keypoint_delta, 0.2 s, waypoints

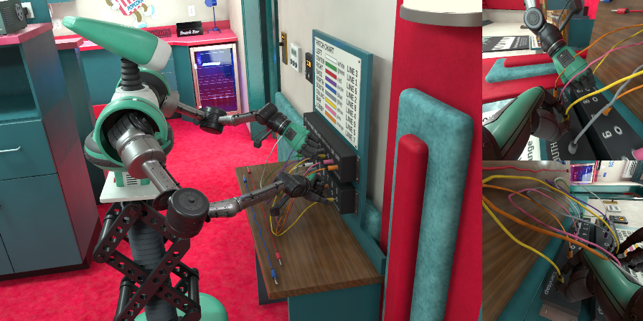R 221 708 1202, 79 61 10, -13 0 99, 0, tips 16 35 124, 17 57 126, 7 44 69, -10 40 61, -21 39 55. L 208 591 1291, 79 61 10, -13 0 99, 0, tips 16 -35 124, 17 -57 126, 7 -44 70, -10 -40 62, -21 -39 55. Base. Camera 1638, -3 41 91, 100 8 0

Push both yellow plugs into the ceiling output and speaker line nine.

R509500499499499506500498497t503528488i505472486m500500498r500500498l500500498 L510500503500500495499500504t502482493i502519492m500500497r500500497l501500499 B500500500
